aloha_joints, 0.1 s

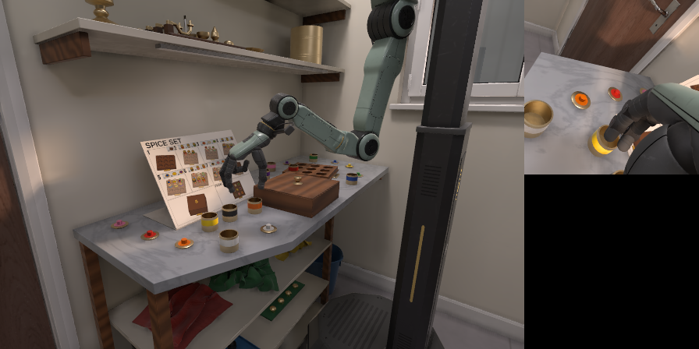R joints -64 6 115 -8 -85 11, 316 458 143, 0 -1 -100, 63 78 -1, 71, tips 19 11 149, 31 101 150, 8 101 150, -13 48 79. Torso joints 740. Base. Camera -236 1053 402, 61 -74 -27, -77 -63 0
[-1.113, 0.104, 2.001, -0.139, -1.483, 0.189, 0.62, 0.019, 0.011, 0.149, 0.031, 0.101, 0.150, 0.008, 0.101, 0.150, -0.013, 0.048, 0.079, 0.740, 0.000, 0.000, 0.000]

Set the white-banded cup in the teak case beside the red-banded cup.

[-1.186, 0.186, 1.844, -0.113, -1.394, 0.165, 0.62, 0.020, 0.010, 0.149, 0.031, 0.101, 0.150, 0.008, 0.101, 0.150, -0.013, 0.048, 0.079, 0.740, 0.000, 0.000, 0.000]
